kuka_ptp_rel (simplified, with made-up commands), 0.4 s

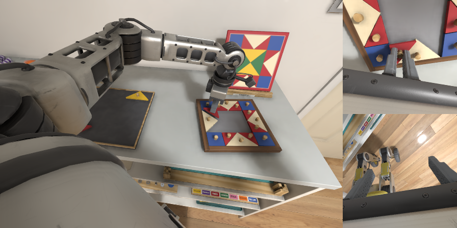R joints -7 107 34 132 -59 98 -130, 274 -296 1059, 0 0 -100, 0 -100 0, 110. L joints 86 33 -96 82 -92 82 -25, 511 167 852, -1 0 -100, -96 -27 0, 12. Torso joints 370. Base. Head 39 47. Camera 102 50 1242, 53 43 -74, 63 -78 0

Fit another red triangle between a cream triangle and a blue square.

L: PTP_REL {A1 -1.31, A2 0.02, A3 -0.49, A4 -0.50, A5 -0.85, A6 -1.36, A7 -0.34}
L: GRIP(0.4)
